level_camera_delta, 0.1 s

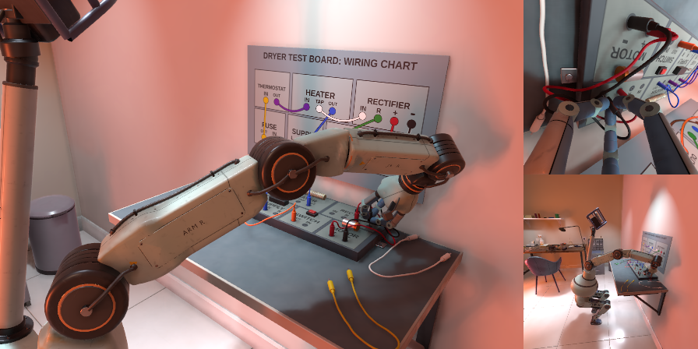R 286 446 864, -33 80 50, -41 -60 69, 8, tips 0 -11 144, 11 6 146, -11 6 146. Base. Camera 505, 0 36 93, 100 -1 0

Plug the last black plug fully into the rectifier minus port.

R500509500500500500492t500503498i489494494m511494494 B500500500
